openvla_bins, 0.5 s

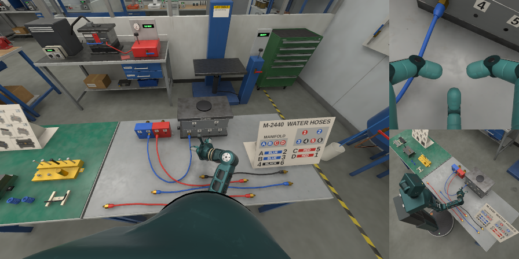R 39 107 773, -18 -7 98, 98 8 18, 34, tips 0 -25 136, 22 13 136, -22 13 137. Base. Camera 767, 0 -63 -78

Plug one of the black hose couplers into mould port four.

170 186 102 86 97 232 60 128 128 128 128 128 128 128 128 128 128 128 128
